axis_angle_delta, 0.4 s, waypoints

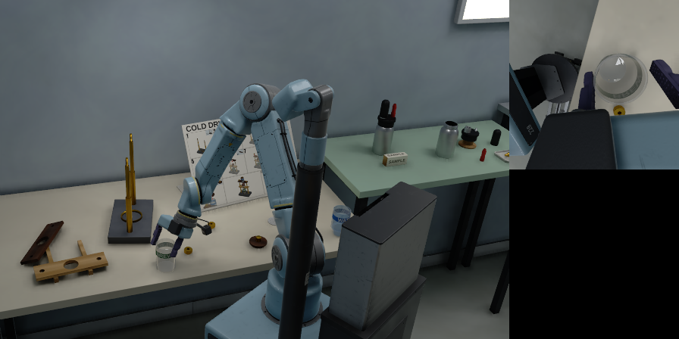R 424 95 72, 0 50 -87, 100 0 0, 72. Base. Camera -628 1089 1159, 54 -69 -49, -76 -64 6

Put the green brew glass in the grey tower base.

position: 0.0 0.0 0.0; gripper: 2.0
base: 0.0 0.0 0.0
